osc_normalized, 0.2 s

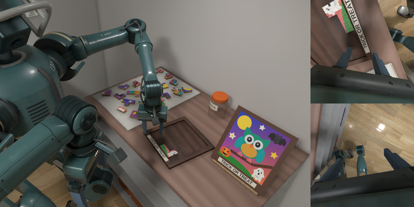R 354 -219 251, 0 0 -100, 0 -100 0, 110. L 415 181 52, 0 4 -100, -100 -10 0, 54. Base. Camera 566 -532 756, -15 78 -61, 98 20 1

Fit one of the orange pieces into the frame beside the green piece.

[0.000, 0.000, 0.000, 0.000, 0.000, 0.000, -1.00, -0.107, 0.097, 0.007, 0.009, -0.001, 0.391, 0.01, 0.000, 0.000, 0.000]
